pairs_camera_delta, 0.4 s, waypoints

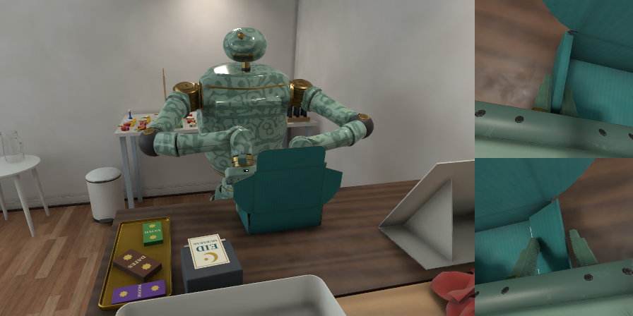R 32 147 935, 11 98 -16, -97 8 -21, 48. L 239 170 988, 13 96 -23, -97 8 -21, 9. Base. Camera 518, 0 -94 -34

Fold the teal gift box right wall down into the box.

R: position x=-5 y=+33 z=-1 rotation rx=-5.4 ry=+0.4 rz=-1.1 grip=-1 | L: position x=+1 y=+10 z=+0 rotation rx=-1.4 ry=-0.1 rz=-0.3 grip=-9 | base forward=+0 left=+0 turn_left=+0.0
